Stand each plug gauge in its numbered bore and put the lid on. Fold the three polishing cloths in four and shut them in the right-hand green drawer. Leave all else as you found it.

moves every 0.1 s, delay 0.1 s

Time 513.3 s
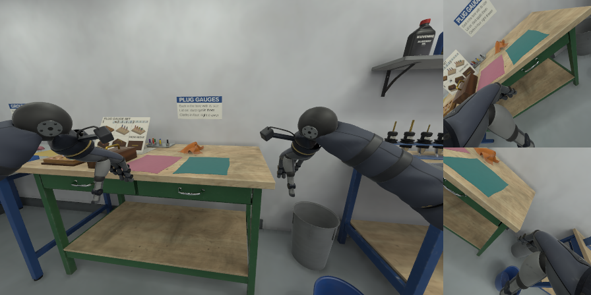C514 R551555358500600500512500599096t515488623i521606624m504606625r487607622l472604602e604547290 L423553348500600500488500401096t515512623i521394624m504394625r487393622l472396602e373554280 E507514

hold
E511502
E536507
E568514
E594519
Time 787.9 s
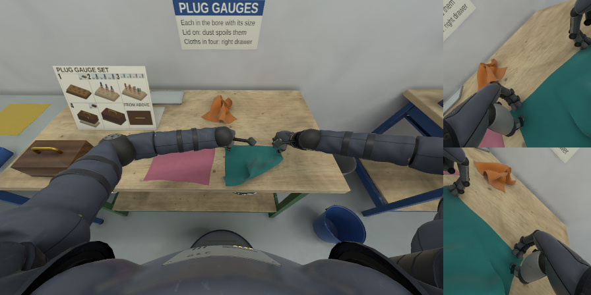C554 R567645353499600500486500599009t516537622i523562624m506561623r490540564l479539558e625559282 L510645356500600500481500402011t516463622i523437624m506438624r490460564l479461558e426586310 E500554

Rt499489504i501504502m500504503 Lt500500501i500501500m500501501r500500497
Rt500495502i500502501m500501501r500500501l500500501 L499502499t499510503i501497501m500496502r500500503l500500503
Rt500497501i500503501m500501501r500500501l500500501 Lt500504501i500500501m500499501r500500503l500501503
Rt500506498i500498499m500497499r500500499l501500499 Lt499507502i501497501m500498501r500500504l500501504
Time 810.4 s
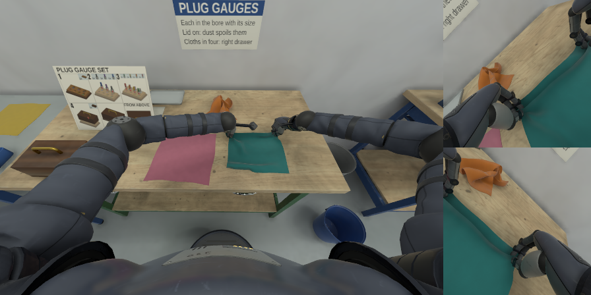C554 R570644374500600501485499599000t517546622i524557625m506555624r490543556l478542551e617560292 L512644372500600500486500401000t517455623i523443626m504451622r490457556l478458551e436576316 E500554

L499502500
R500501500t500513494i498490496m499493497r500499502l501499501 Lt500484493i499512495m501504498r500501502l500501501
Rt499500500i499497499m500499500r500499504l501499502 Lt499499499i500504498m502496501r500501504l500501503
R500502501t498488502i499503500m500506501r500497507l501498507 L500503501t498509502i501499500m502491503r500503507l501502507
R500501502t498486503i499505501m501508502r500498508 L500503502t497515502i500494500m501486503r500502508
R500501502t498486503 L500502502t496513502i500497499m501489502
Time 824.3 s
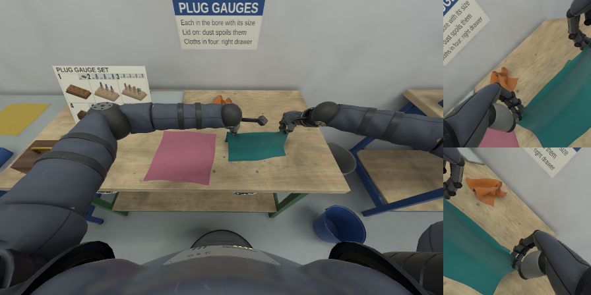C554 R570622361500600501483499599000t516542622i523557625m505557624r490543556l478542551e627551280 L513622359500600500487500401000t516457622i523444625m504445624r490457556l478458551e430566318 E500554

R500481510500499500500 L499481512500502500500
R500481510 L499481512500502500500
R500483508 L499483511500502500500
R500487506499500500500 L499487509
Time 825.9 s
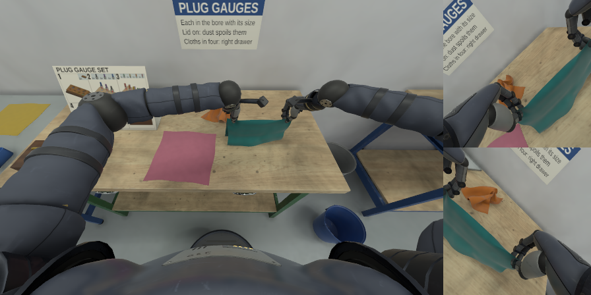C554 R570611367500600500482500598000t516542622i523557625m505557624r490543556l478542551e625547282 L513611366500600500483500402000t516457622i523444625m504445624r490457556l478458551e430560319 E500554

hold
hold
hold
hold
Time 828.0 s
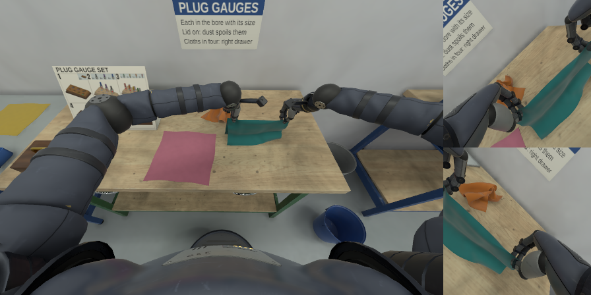C555 R571618371500600500482500598000t516542622i523557625m505556624r490543556l478542551e623549285 L514615370500600500483500402000t516457622i523444625m504445624r490457556l478458551e433561319 E500554

R501504483 L500502483e495501499
R501502481 L499501482
R500501481 L499500483
R501501481 L500501482
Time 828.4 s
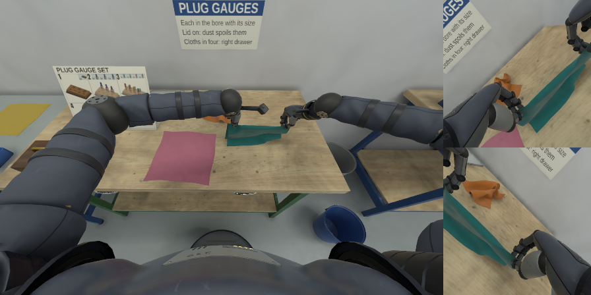C554 R571620364500600500482500598000t516542622i523557625m505556624r490543556l478542551e626549282 L514616363500600500483500402000t516457622i523444625m504445624r490457556l478458551e431562318 E500554

R501501482 L500500482
R501500483 L500500483
R500500485 L500500486
R500500489 L500500490
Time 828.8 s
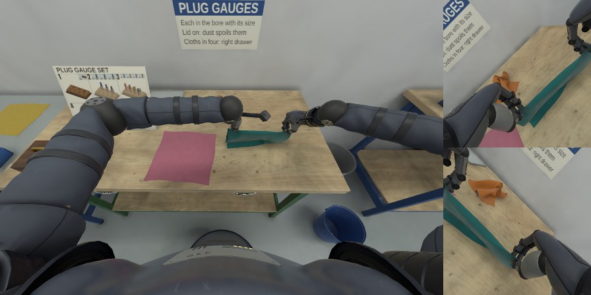C554 R571620357500600500482499598000t516542622i523557625m505556624r490543556l478542551e629550276 L514616356500600500483500402000t516457622i523444625m504445624r490457556l478458551e429563318 E500554

L499500495
hold
hold
L500500500
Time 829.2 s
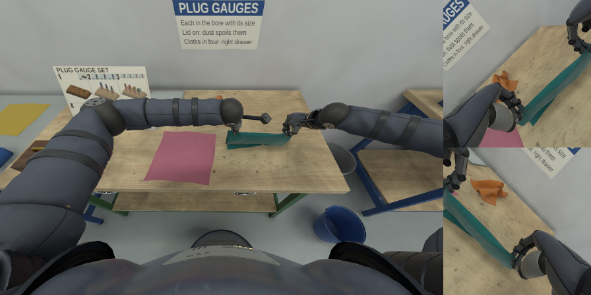C554 R571620355500600500482500598000t516542622i523557625m505556624r490543556l478542551e630550274 L514616354500600500483500402000t516457622i523444625m504445624r490457556l478458551e429563318 E500554

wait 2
R500500499
R500500500
R500498502 L499498502
R500496504 L499496505
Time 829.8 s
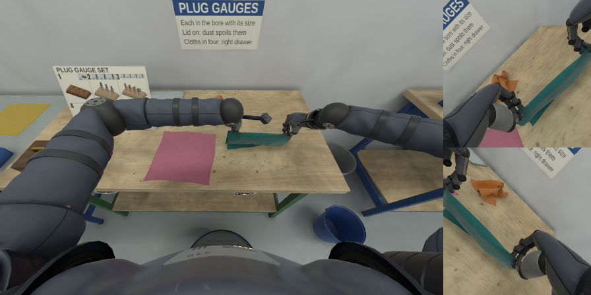C554 R571620354500600500482500598000t516542622i523557625m505556624r490543556l478542551e630550274 L514616354500600500483500402000t516457622i523444625m504445624r490457556l478458551e429563318 E500554

R500492508 L499493509
R500489512 L500490511
R500487514 L499488513e503490502
R500487515 L499488515
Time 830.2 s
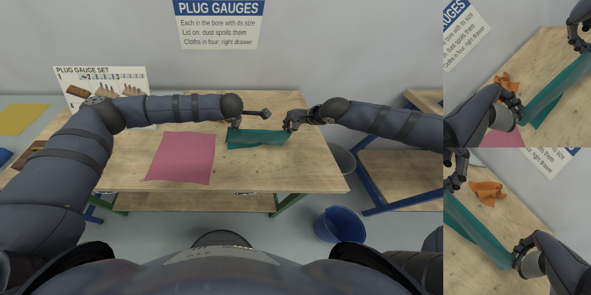C554 R571617358500600500482500598000t516542622i523557625m505556624r490543556l478542551e629549276 L514614357500600500483500402000t516457622i523444625m504445624r490457556l478458551e429562318 E500554

R500487515 L499488515
R500487514 L499487514
R500487514e494492509 L499488514
R500488513 L500489513
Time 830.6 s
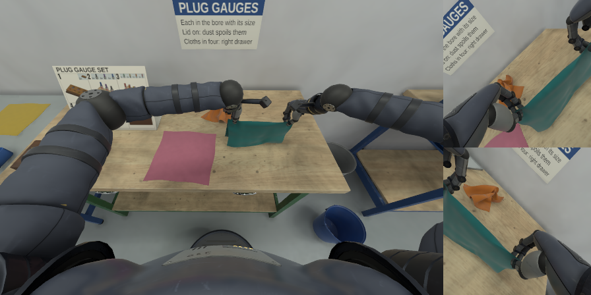C554 R571612364500600500482500598000t516542622i523557625m505556624r490543556l478542551e627548280 L514608363500600500483500402000t516457622i523444625m504445624r490457556l478458551e430558319 E500554

R500491510 L500492510
R500495506 L499494506
R500497503 L499497503
hold
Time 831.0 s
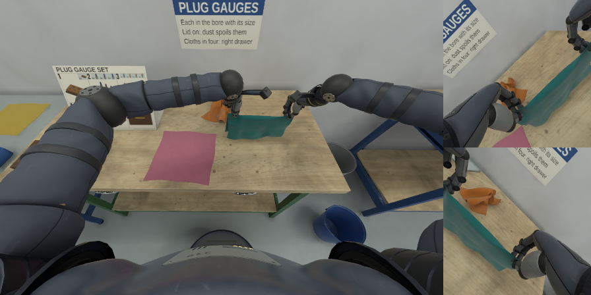C554 R571608368500600500482500598000t516542622i523557625m505556624r490543556l478542551e625545282 L514605368500600500483500402000t516457622i523444625m504445624r490457556l478458551e432556319 E500554

hold
hold
hold
hold
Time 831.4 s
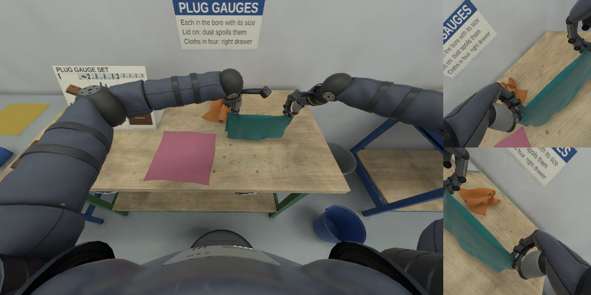C554 R571607369500600500482500598000t516542622i523557625m505556624r490543556l478542551e625545282 L514605368500600500483500402000t516457622i523444625m504445624r490457556l478458551e432556319 E500554

hold
hold
hold
hold
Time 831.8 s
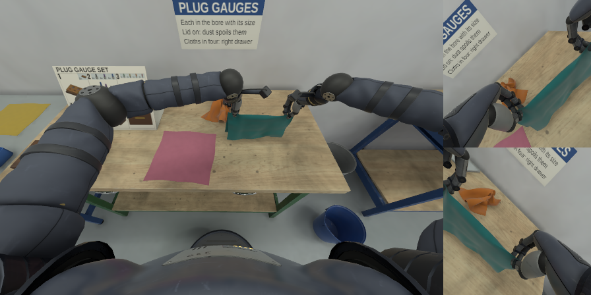C554 R571608369500600500482500598000t516542622i523557625m505556624r490543556l478542551e625545282 L514605368500600500483500402000t516457622i523444625m504445624r490457556l478458551e431556319 E500554

hold
hold
hold
hold
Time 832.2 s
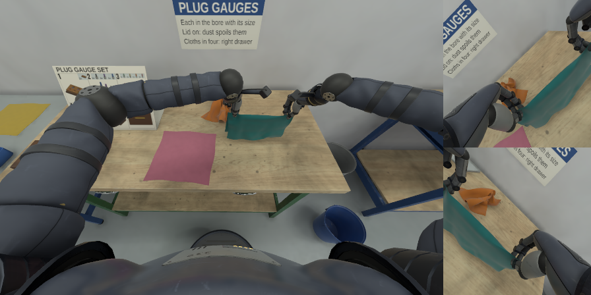C554 R571608369500600500482500598000t516542622i523557625m505556624r490543556l478542551e625545282 L514605368500600500483500402000t516457622i523444625m504445624r490457556l478458551e431556319 E500554

hold
hold
hold
hold
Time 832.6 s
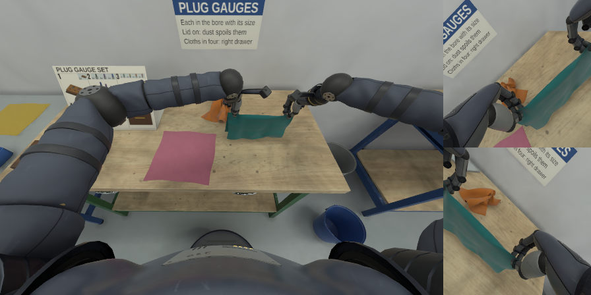C554 R571608369500600500482500598000t516542622i523557625m505556624r490543556l478542551e625545282 L514605368500600500483500402000t516457622i523444625m504445624r490457556l478458551e431556319 E500554

hold
hold
hold
hold
hold
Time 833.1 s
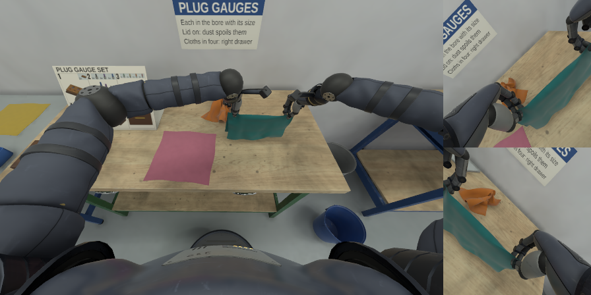C554 R571608369500600500482500598000t516542622i523557625m505556624r490543556l478542551e625545282 L514605368500600500483500402000t516457622i523444625m504445624r490457556l478458551e431556319 E500554

hold
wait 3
R501502498 L500502498
R501506497 L500506497
R500511494 L500511493
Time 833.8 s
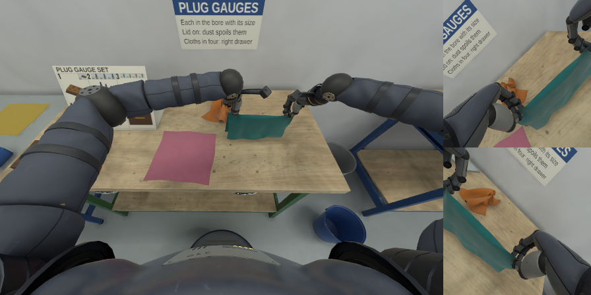C554 R571608368500600500482500598000t516542622i523557625m505556624r490543556l478542551e625545282 L514605368500600500483500402000t516457622i523444625m504445624r490457556l478458551e431556319 E500554

R500515490 L499514490
R501515484 L499514485
R501511480 L500511481e496503499
R501509477 L500508477
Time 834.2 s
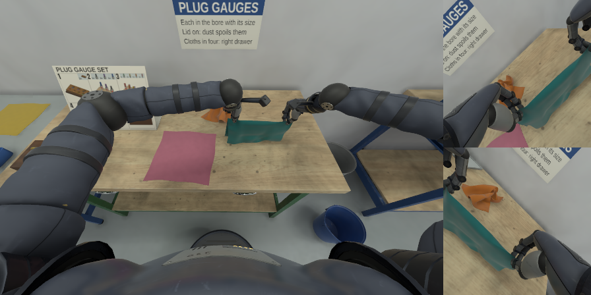C555 R571613364500600500482500598000t516542622i523557625m505556624r490543556l478542551e627547280 L514610364500600500483500402000t516457622i523444625m504445624r490457556l478458551e430559318 E500554

R501509476 L500507477
R501509477 L500507477
R500508478 L500508478
R500508478 L500507480
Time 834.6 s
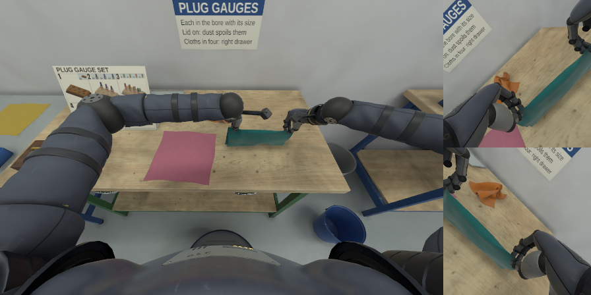C554 R571617355500600501482499598000t516542622i523557625m505556624r490543556l478542551e630550274 L514614354500600500483500402000t516457622i523444625m504445624r490457556l478458551e429561318 E500554

R501507480 L500506481
R501505485 L500504485
R500504491 L500503491
R500502496
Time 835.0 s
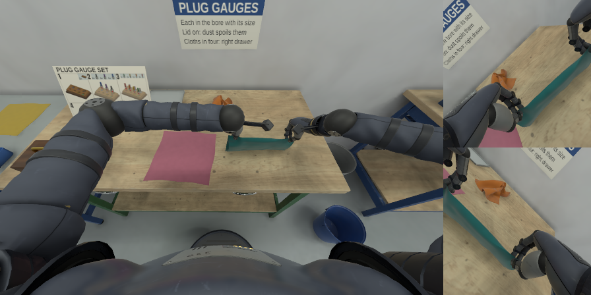C554 R571620347500600501482499598000t516542622i523557625m505556624r490543556l478542551e632551269 L514616347500600500483500402000t516457622i523444625m504445624r490457556l478458551e428563318 E500554

L500500499
hold
hold
hold
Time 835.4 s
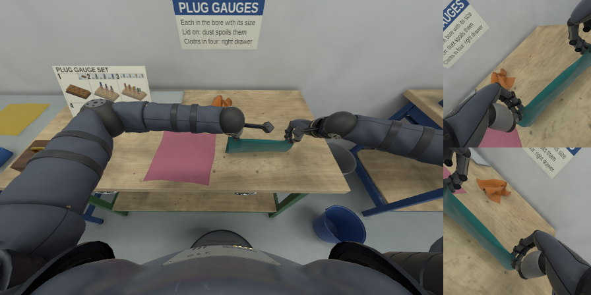C554 R571621346500600500482500598000t516542622i523557625m505556624r490543556l478542551e633551268 L514617346500600500483500402000t516457622i523444625m504445624r490457556l478458551e428564318 E500554

hold
R500502498 L499502497
R500504495 L499505494e500499500
R500508490 L499509489
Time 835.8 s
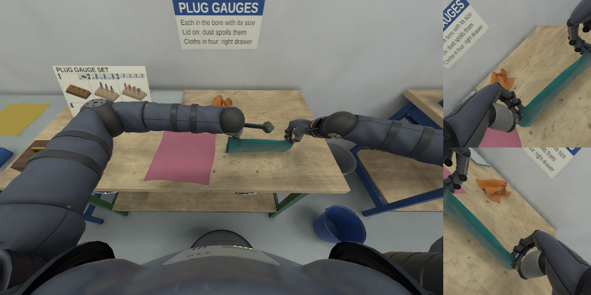C554 R571621345500600500482500598000t516542622i523557625m505556624r490543556l478542551e633551268 L514617345500600500483500402000t516457622i523444625m504445624r490457556l478458551e428564318 E500554

R500510486 L500511485
R500512484 L500513482
R501512484 L500514483
R500513484 L499515483
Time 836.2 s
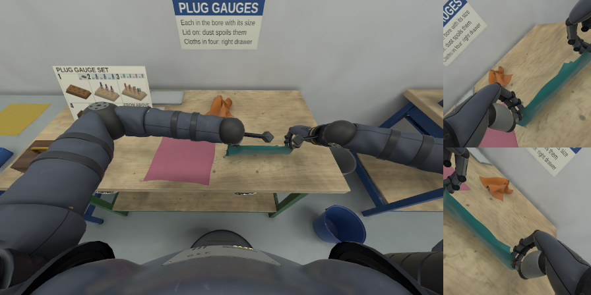C554 R571625340500600500482500598000t516542622i523557625m505556624r490543556l478542551e634553265 L514621340500600500483500402000t516457622i523444625m504445624r490457556l478458551e428566317 E500554

R500513485501500500500 L499515484
R501512485503500500500 L500514484503500500500
R501511486506500501500 L500513486506500499500
R501511486508500501500 L500513486508500499500e503510498
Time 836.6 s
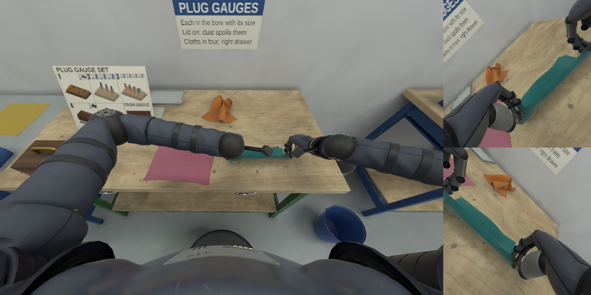C554 R571630334500600502482498598000t516543622i523557625m505556624r490543556l478542551e635555261 L514628333500600502483502402000t516457622i523444625m504446624r490457556l478458551e429571316 E500554

R500511486509500502500 L499514487509500499500e504509498
R500512486509500502500 L499514487509500498500
R500512486509500502500 L499514487509500498500
R501512487509500501500 L499514487509500499500
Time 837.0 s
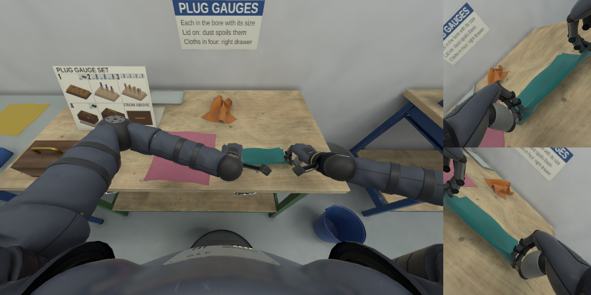C554 R571635328497599515482485597000t516543622i523557625m505556624r490543556l478542551e636557255 L514634328503599514483515403000t516457622i523444625m504446624r490457556l478458551e431576315 E500554

R501511487509500501500 L500514487509500499500
R501511487509500502500 L500514488509500498500
R500510488509499502500 L500513489508500498500
R500508491506499501500 L499510491506500499500
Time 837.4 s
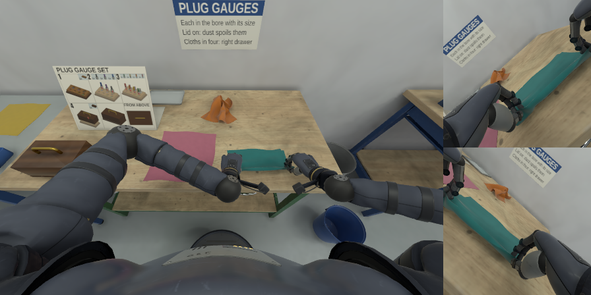C554 R571640323495596528483472594000t516543622i523557625m505556624r490543556l478542551e637559251 L514639323505596527484528405000t516457622i523444625m504446624r490457556l478458551e433582313 E500554

R500505495504500501500 L499506495504500500500e505504499
R500502498 L499503498e504500501
hold
hold
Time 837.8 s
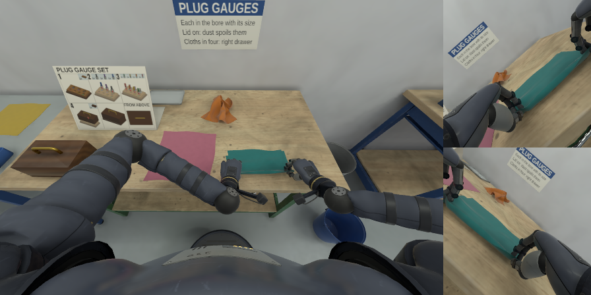C554 R571642321493594534483465592000t516543622i523557625m505556624r490543556l478542551e637560250 L514642321506594534484534407000t516457622i523444625m504446624r490457556l478458551e436585312 E500554

R500500500
hold
R500500500t501516493i499490496m501492496r500499502l500499501 L500499500t502485494i498510496m501507497r500501502l501501501
R500499500t500501499i500498499m501500500r500499503l501498505 Lt501500500i500501499m502499500r500501503l501501503
R500498500t499491502i501504500m501505501r500498508 L500498499t499510502i500495500m502494501r500503508l501502504
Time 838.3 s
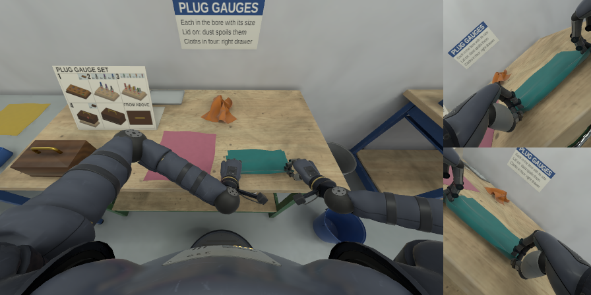C554 R571642321493594534483465592000t517542622i523557625m506557624r490542557l478542551e637560250 L514642320506594533484534407000t516457622i523444625m505445624r490457557l479458552e436585312 E500554

R500497499t498489502i501505500m500505501r500499505l500499504 L500498498t499511502i501495500m501494501r500501505l501502507
R500498497t498485502i501509501m500508501 L500498497t499516502i500491500m501490501
R499498495t499493501i500504501m500504501r500500502l500500502 L500498496t500508501i500495500m500495500r500500502l500501504
R499498494t500494500i500505500m500505500r500500502 L500498494t500506500i500495500m500494500r500500502
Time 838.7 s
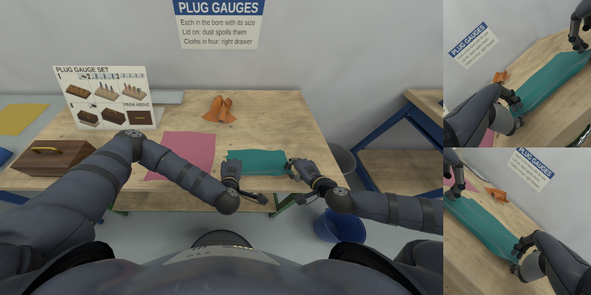C554 R571641320493594534483465592018t515530624i524564625m506563625r490541563l478540556e637560249 L514641320506594533484534407018t515470624i524437625m506437625r490459563l479461559e436585312 E500554

R500497493r500500502 L500497493t500503500i500497500
R500495493t500497500i500503500m500503500r500500502l500500501 L500495493m500497500r500500502
R500493493t500497500i500503500m500503500l500500501 L500493493t500503500i500497500m500498500
R500490494 L500490494m500498500
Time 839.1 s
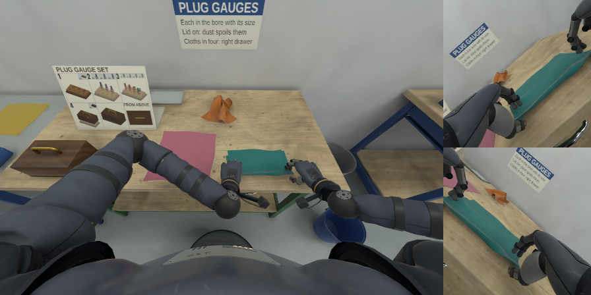C554 R571640317493594534483465592026t515526624i524567625m506567625r490541565l478540558e638558247 L514639317506594533484534407026t515474624i524433625m506433625r490459565l479461560e436585312 E500554

R500488495 L500488495t500501500
Rl501499501 L500492497
R500497499 L500497499
hold
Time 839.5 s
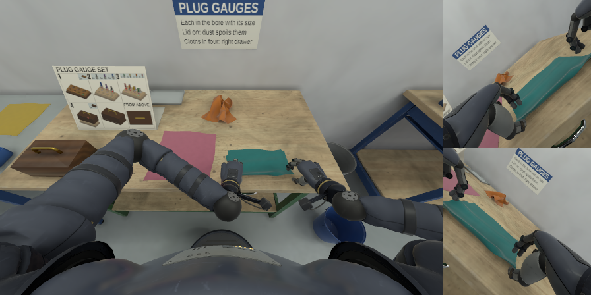C554 R571636316493594534483465592029t515525624i524569625m506569625r490541566l479539559e638556243 L514636315506594533484534407029t515475624i524431625m506431625r490459566l479461560e437585313 E500554

hold
R498498502499500499500 L498498502499500500500
R496496505497500499500 L495495504498501500500e493490503
R492491509494500499500 L490492509495501501500
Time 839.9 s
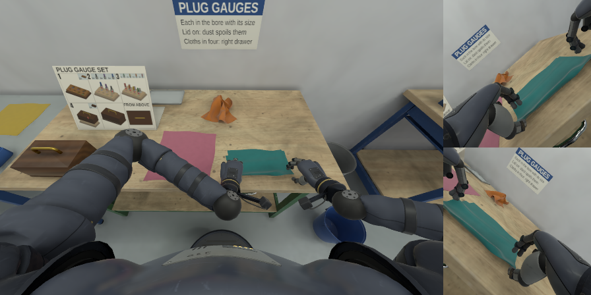C554 R571635316494594533483467593029t515525624i524569625m506569625r490541566l479539559e638556243 L514635316506594532484533407029t515475624i524431625m506431625r490459566l479461560e436584313 E500554

R489487514492500498500 L487488513493501501500
R484484517489500498500 L482485516490501502500
R479483519488500498500t500499500i500501500m500502500e494499536 L477483517489501502500t500502500i500499500m500499500
R473485517490500498500e490500544 L472485517491501501500
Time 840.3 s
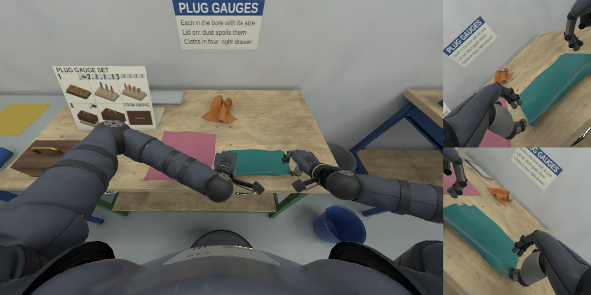C554 R566630322496598520482479596029t515525624i524569625m506569625r490541566l479539559e637557249 L507630321504598521481521404029t515475624i524431625m506431625r490459566l479461560e427577314 E500554

R468489515493501498500t500496500i500504500m500504500 L467489516494500501500t500504500i500496500m500496500
R460494512495501499500 L460493515496500501500m500497500e455483486
R455496511497501500500t500496500i500504500m500503500 L456496514497500500500t500504500i500496500m500496500e451482481
R453497510498501500500t500497500i500503500m500503500 L454498514498500500500t500503500i500497500m500497500e451484476
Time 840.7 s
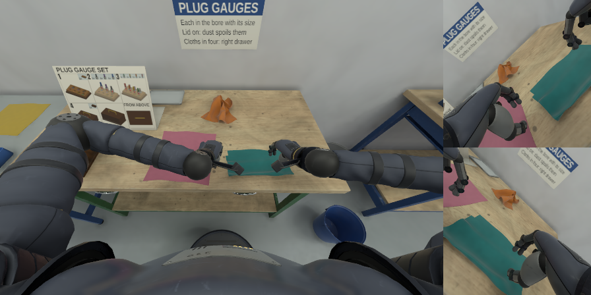C554 R551626328498599511483489598036t515521624i524573625m506573625r490541566l479539559e631558270 L492626327502599513481513403036t515479624i524427625m506427625r490459566l479461560e410569311 E500554

R452498510499501500500t501496500i500503500m500503500 L453498513498500500500t500504500i500496500m500496500e454485472
R453498510499501500500t501496500i500503500m500504500 L453498513t500504500e456484469
R453498510499501500500i500503500 L454498513498500501500t500504500i500496500m500496500
R453498510498502499500t500496500i500504500m500504500 L454498513498500501500t500504500i500497500m500496500
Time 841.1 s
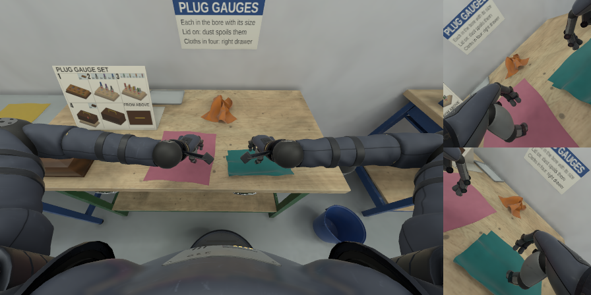C554 R531625332498600508484492598044t515517624i524576625m506577625r490541566l479539559e617562292 L473625333502599510481511402045t515483624i524423625m506423625r490459566l479461560e390562299 E500554

R453498510 L454498513498500500500t500504500i500496500m500496500
R453498510499501500500t500495500i500504500m500504500e454505530 L454498513498500500500t500504500i500496500m500496500
R453498510499501500500i500503500e453501527 L454499514t500504500m500497500
R453499511498501500500t500495500i500505500m500505500 L454500514498500501500t500504500i500496500m500496500
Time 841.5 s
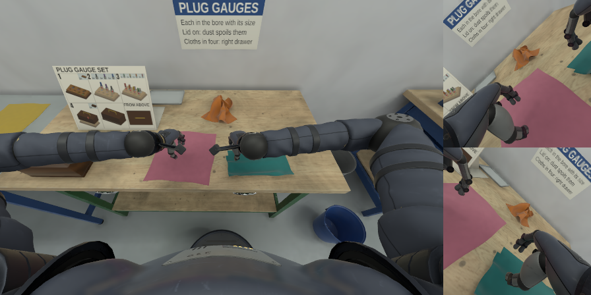C554 R511625336499600506486494599053t515513624i524580625m506581625r490541566l479539559e598566307 L453625338502600507480507402054t515488624i524419625m506418625r490459566l479461560e376557284 E500554

R454502510498501500500t500497500m500503500 L455502514e484491472
R458509510499502500500t500497500i500503500m500503500 L459509514498500500500t500503500i500497500m500497500e490493480
R463516510499503500500 L464516514498500500500
R473520509499504500500 L473520513498500501500
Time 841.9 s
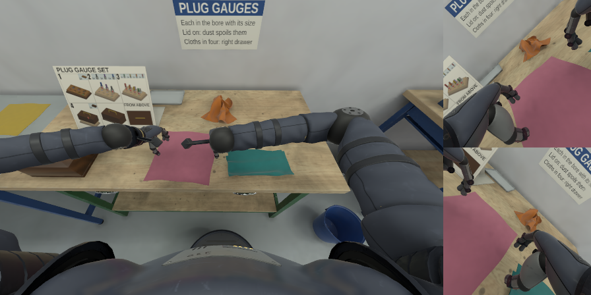C554 R492627341500600503489497599061t515509624i524585625m506585625r490541566l479539559e578568315 L435627345501600504480504402061t514491624i524415625m506415625r490459566l479461560e369553273 E500554

R482520507500504501500 L483520510498499501500
R490515505 L491515507
R494509503500501500500 L495509504499500500500
R498504501
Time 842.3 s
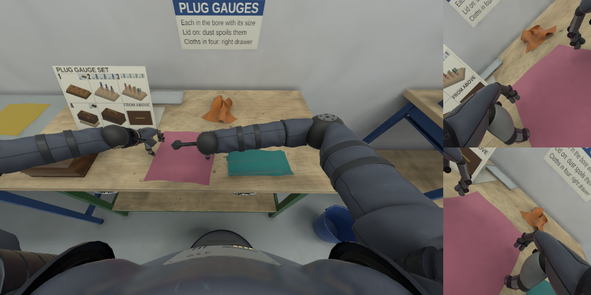C555 R484635343500600502493498600062t515508624i524585625m506585625r490541566l479539559e567574316 L427635348500600502481502402062t514492624i524415625m507414625r490459566l479461560e369555272 E500554

hold
L500500500
R500500500
hold
R500503500 L501503500
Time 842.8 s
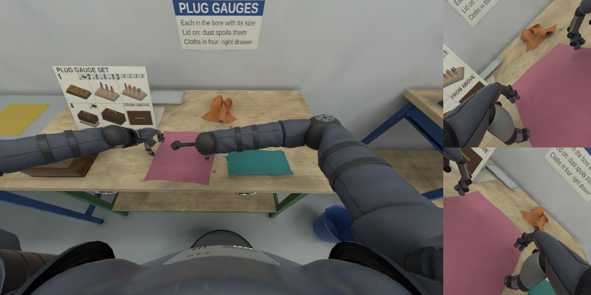C554 R484636344500600502493498600062t515508624i524585625m506585625r490541566l479539559e566574316 L427635349501600501481502402062t514492624i524415625m507414625r490459566l479461560e369555272 E500554

R500507500 L501507500
R499511500 L501511500
R499513500e497504499 L501513501
R499513500 L501513501
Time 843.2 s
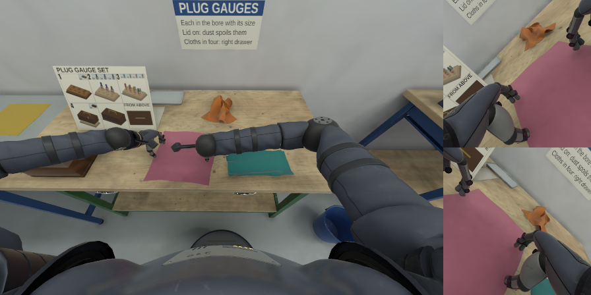C554 R484639344500600502493498600062t515508624i524585625m506585625r490541566l479539559e565576315 L427639349501600501481502402062t514492624i524415625m507414625r490459566l479461560e369556273 E500554

R499511500 L501511500
R500509499 L500509500
R500507499 L500508499
R500507500 L500506500
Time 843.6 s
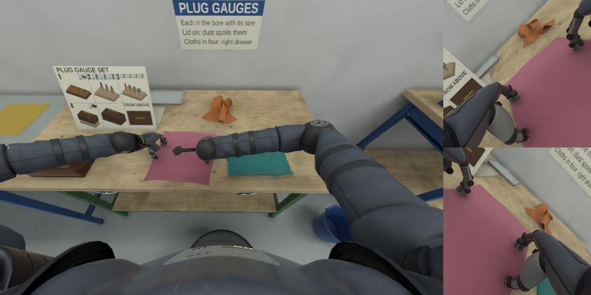C554 R483644344500600502493498600062t515508624i524585625m506585625r490541566l479539559e565578315 L428644349501600501481501402062t514492624i524415625m507414625r490459566l479461560e370558275 E500554

R500506500 L500505500
hold
hold
L500503500t501500500
hold
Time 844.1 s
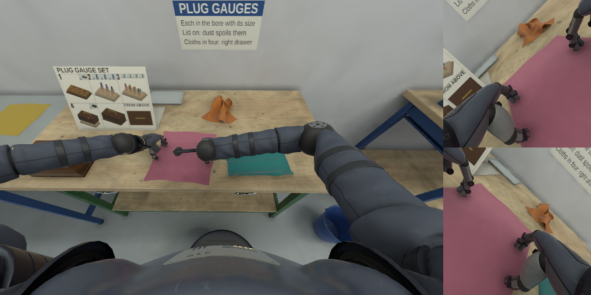C554 R483645344500600502493498600062t515508624i524585625m506585625r490541566l479539559e564579315 L428645349501600502481502402063t514492624i524415625m506414625r490459566l479461560e370559276 E500554

Rt500502500i500499500 Lt501498500i500501500
Rt501506500i499497500m500497500r500500499l500500499 Lt501493500i500503500m500502500l500500499
Rt500501500i500499500m500499500r500499500l500500501 Lt501490500i500505500m500504500r500500497l500500497
Rt501506500i500498500m500498500r500500499l500500499 Ll501500497
Rt501511500i500496500m500496500r500500497l500500498 Lt501490500i500505500m500505500
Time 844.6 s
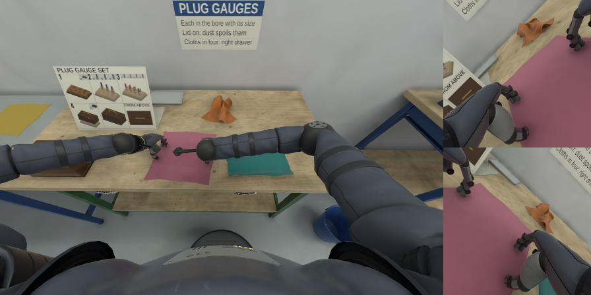C554 R483645344500600502493498600059t515509624i524583625m506584625r490540566l479539559e564579315 L428645349500600502481502402055t514488624i524418625m506416625r490459564l479461558e370559276 E500554

Rt501515499i499493500m500494499l501500497 Lt501491499i500505500m500505499r500500497l501499497
Rt500503500i500499500m500499500r500500501l500500501 Lt501494500m500504500
Rt500497500m500501500 Lm500503500r500500497
Rt500493501l500500502 Lt500499500i500501500r499499498l500499499
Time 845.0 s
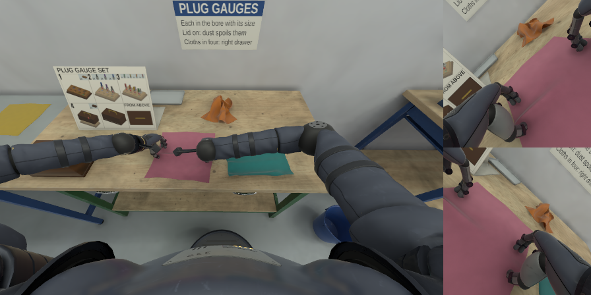C554 R483645344500600502493498600046t515518624i523579625m506580625r490540564l479539558e564579315 L428645349501600501481502402043t515481624i524423625m506421625r490459561l479460555e370559276 E500554

Rt500492501r500500501 Li500501500m500502500r499499499
Rt500495501i500499500m500498500 Lt500499500r500500501l500500501
Rt500496500 Lt500501500i500500501m500501500r500500502
Lt500503500i500498500m500499500r500501504l501502503
